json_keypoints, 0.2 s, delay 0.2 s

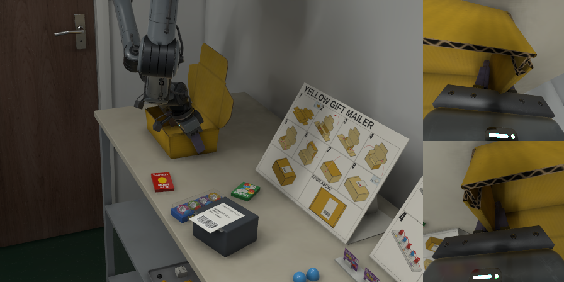R 196 -73 28, 42 0 -91, -1 100 0, 12. L 191 160 21, 38 11 -92, -3 99 11, 21. Base. Camera -462 -1616 863, 37 82 -44, 92 -40 4
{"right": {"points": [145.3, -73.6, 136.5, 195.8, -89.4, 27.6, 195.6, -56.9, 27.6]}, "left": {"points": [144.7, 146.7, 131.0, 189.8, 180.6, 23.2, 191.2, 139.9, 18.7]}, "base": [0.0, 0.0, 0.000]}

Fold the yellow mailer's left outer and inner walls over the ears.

{"right": {"points": [144.8, -75.9, 134.4, 195.5, -87.1, 25.4, 195.1, -60.2, 25.8]}, "left": {"points": [145.2, 147.1, 121.9, 194.4, 186.4, 16.2, 196.1, 132.5, 10.9]}, "base": [0.0, 0.1, 0.000]}
